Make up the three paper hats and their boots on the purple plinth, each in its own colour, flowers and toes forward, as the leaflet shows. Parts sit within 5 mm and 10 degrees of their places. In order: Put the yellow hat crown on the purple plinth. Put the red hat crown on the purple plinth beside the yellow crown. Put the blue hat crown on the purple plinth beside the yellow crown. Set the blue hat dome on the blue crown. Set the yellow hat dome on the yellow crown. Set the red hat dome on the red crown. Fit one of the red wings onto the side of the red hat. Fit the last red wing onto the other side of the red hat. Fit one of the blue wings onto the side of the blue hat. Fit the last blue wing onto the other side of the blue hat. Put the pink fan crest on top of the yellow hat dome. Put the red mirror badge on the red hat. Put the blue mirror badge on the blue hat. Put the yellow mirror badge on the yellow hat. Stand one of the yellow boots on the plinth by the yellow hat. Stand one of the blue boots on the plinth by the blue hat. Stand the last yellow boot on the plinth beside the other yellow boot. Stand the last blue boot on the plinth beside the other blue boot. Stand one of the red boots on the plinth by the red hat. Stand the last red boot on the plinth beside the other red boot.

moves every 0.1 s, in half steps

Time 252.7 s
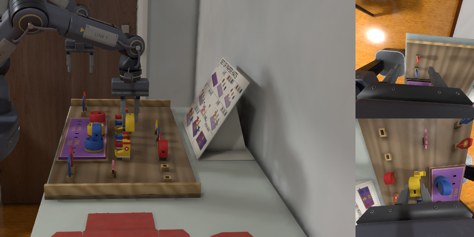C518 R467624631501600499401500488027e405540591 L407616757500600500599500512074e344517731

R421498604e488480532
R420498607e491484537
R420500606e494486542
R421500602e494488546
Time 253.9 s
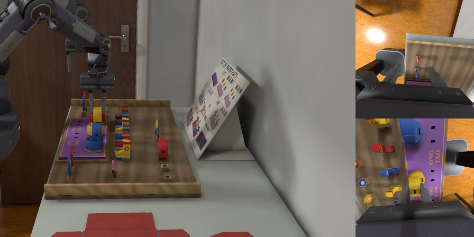C518 R437630670500600500401500488027e403535610 L407616757500600500599500512074e344517731

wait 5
R501500498
R501504498498500499500
R501506498
R501506498
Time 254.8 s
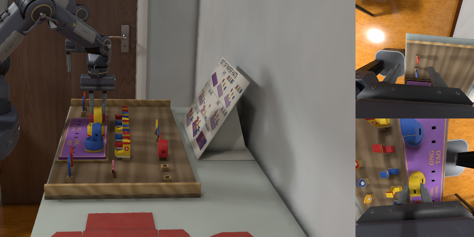C518 R438631670500600499401500488027e403536610 L407616757500600500599500512074e344517731

R499506498
R499508498
R498508499
R498510499
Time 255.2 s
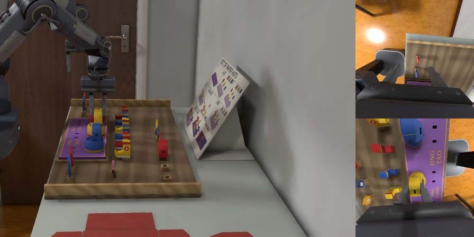C518 R438633670500600499401500488027e404536611 L407616757500600500599500512074e344517731

R498508499
R498508499
hold
hold
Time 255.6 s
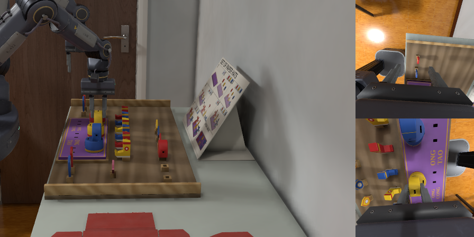C518 R438635670500600499401500488027e404537611 L407616757500600500599500512074e344517731

hold
R499500498500500500515
hold
hold
hold
